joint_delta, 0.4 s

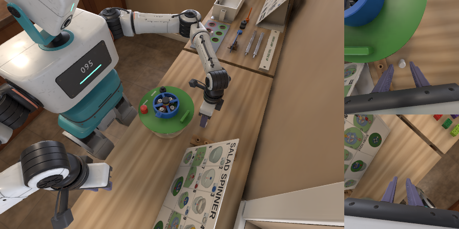R joints 103 61 -81 119 -74 104 -62, 370 -260 202, 0 0 -100, -84 -55 0, 28. L joints 89 33 -92 83 90 -87 -126, 530 178 66, 0 0 -100, -7 100 0, 52. Torso joints 357. Base. Camera 594 -219 745, -26 44 -86, 87 49 -1

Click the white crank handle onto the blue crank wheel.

R502499501499502502501500 L494497473492500530496500 T498 B500500500
